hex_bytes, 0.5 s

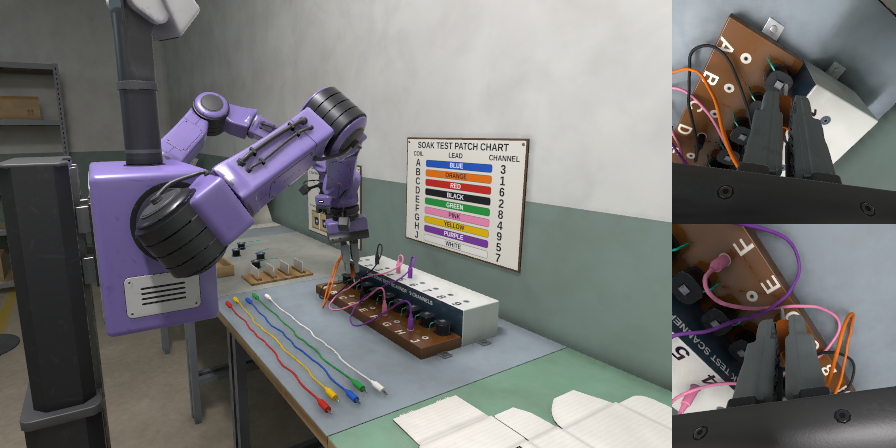R 35 325 1089, 11 99 5, -98 12 -12, 10. L -2 291 1308, 10 99 7, 61 -12 79, 10. Base. Camera 462, 0 20 98, 100 1 0

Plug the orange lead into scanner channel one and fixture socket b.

38A88595D7B03D49D0FFF64AA648968673DA62EFF8800800800
